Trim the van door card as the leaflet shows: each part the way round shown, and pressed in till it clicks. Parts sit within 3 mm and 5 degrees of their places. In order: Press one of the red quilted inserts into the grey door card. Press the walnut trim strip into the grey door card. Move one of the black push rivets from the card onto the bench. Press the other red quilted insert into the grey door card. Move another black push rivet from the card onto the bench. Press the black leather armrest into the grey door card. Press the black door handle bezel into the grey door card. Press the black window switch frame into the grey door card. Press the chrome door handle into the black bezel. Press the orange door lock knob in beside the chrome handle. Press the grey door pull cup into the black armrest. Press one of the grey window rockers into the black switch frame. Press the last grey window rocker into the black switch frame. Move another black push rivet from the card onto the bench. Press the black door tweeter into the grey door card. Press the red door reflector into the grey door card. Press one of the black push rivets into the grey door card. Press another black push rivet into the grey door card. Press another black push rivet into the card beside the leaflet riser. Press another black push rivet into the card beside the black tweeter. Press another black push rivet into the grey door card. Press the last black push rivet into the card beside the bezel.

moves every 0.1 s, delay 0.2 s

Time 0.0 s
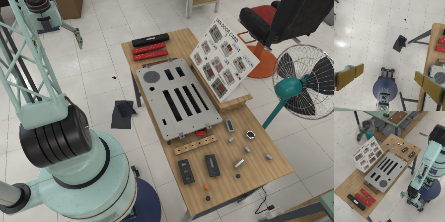C556 R370684460500600500592500538176e396501401

hold
B498500500
B491500500
B482500500
B472500500
B464500500
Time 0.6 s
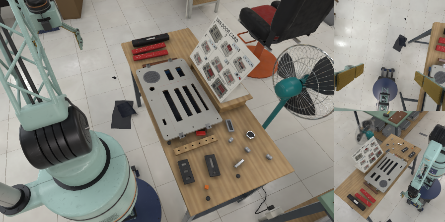C556 R371684457500600500593500538176e397501397

B457501500
B451501500
B446500499
B441500499
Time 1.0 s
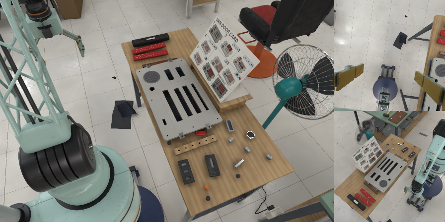C556 R378684440500600500593500538176e404501381

B437500500
B435500500
B435501500
B436501499
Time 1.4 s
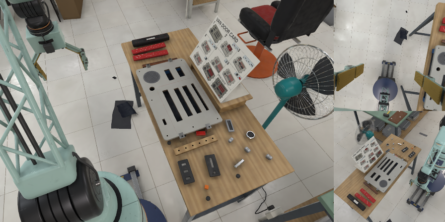C556 R389684415500600500593500538176e414501355

B438500500
B441500500
B445500500
B451500500
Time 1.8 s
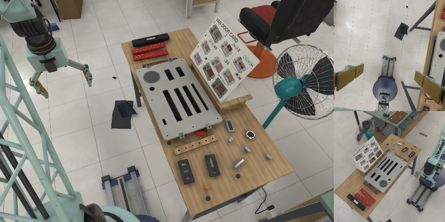C556 R399684390500600500593500538176e424501330

B458500499
B464500499
B472501500
B481500500
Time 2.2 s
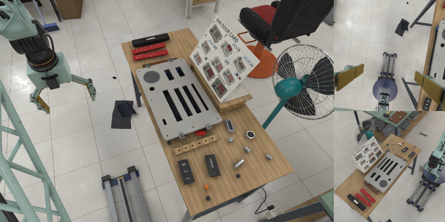C556 R406684372500600500593500538176e432501312

B490499500
hold
hold
hold
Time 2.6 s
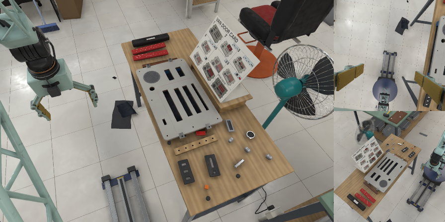C556 R409684367500600500593500538176e434501307

hold
hold
hold
hold
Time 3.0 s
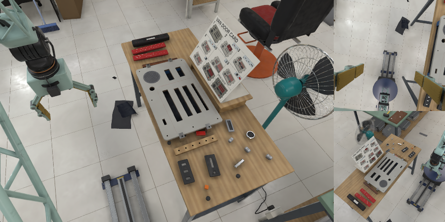C556 R408684367500600500593500538176e434501307

R503487501500500500494
R509475504500501500500
R523469508500509500500
R535472514500518500500
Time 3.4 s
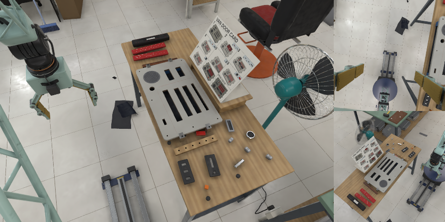C556 R410679367500600500593500537170e436498304

R544480518499524500500
R548488519499527500500
R548495519500529499500
R547498519500530498500
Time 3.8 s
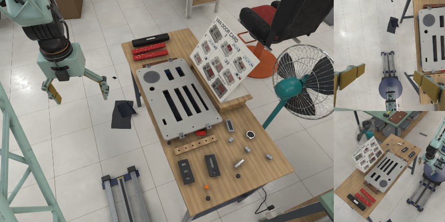C556 R428670375499600500600501504170e449494302

R546499518500530498500
R546501519500529498500
R547501518500530498500
R547501518500530498500
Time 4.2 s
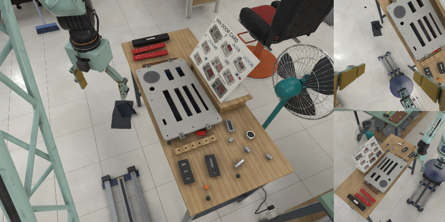C556 R448669383499600500592501460170e460495306

R548501519501529498500
R548501520501527498500
R545503517500523498500
R539506515501518498500
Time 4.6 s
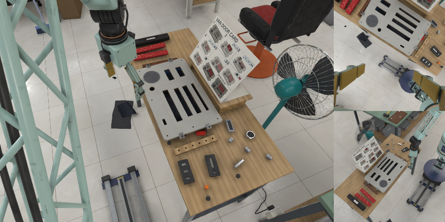C556 R468669391499600499565500424170e471498311

R526509511501511498500
R514509506501505498500
R506508503501502498500
hold
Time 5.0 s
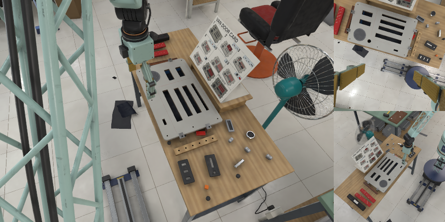C556 R481672396499600499549500413170e478501316

hold
hold
hold
R500502500
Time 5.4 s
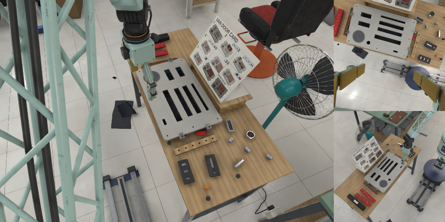C556 R481673396500600500549500413170e477502316

R500506500e501506500
R500511501e501512499
R500515500e501516499
R500518500e501518500
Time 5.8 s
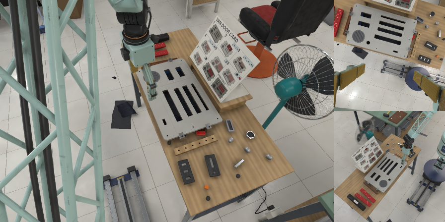C556 R481676396500600500549500413170e477504316

R500522500e501521502
R500526500e501523503
R500525500e501523502
R500521500e501521500
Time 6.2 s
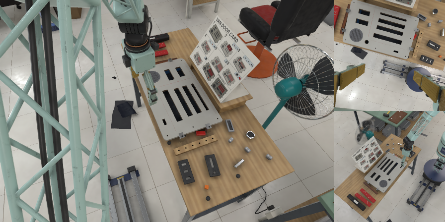C556 R481685396500600500549500413170e477513317

R500519500e501520499
R500520500e501520499
R500521500e501521500
R500521500e501521500
